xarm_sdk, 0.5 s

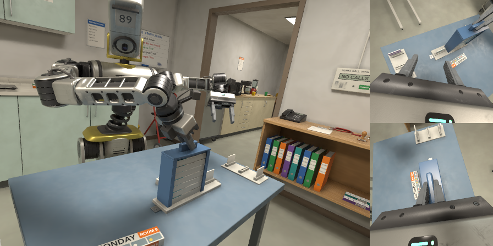R 535 36 1023, -10 64 -76, 99 16 0, 13. L 431 280 1066, 61 -32 -72, -47 -88 0, 66. Base. Camera 989 -334 1232, -77 59 -24, 57 81 13
right.set_servo_cartesian([534.9, 35.9, 1022.8, 179.7, -40.4, 99.6])
right.set_gripper_position(101)
left.set_servo_cartesian([431.0, 279.9, 1066.2, -179.8, -43.8, -28.2])
left.set_gripper_position(508)
base.move(0.0, 0.0, 0.0)

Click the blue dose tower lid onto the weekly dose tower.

right.set_servo_cartesian([534.5, 35.5, 1030.6, 180.2, -40.1, 99.3])
right.set_gripper_position(233)
left.set_servo_cartesian([430.7, 279.9, 1065.9, -179.8, -43.8, -28.2])
